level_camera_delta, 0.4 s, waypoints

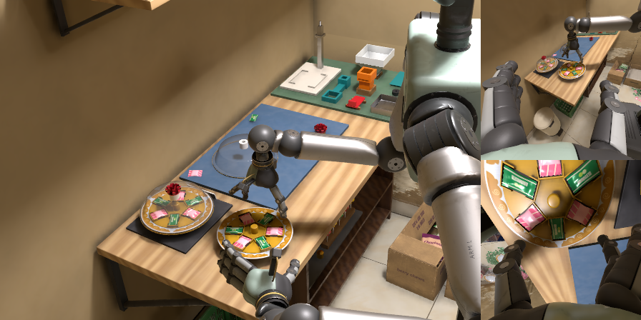R -24 1131 1391, -4 100 4, -78 -5 62, 120, tips 0 -70 146, 23 102 129, 0 68 147, -23 102 130. L -33 879 900, -13 22 97, 95 32 5, 126, tips 0 76 145, 23 -74 147, 0 -74 147, -23 -74 147. Camera 1230, -5 57 82, 100 8 0

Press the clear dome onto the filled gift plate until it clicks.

R490470580501537516472t500512500i500499501m500483500r500500500 L501500500500499500500
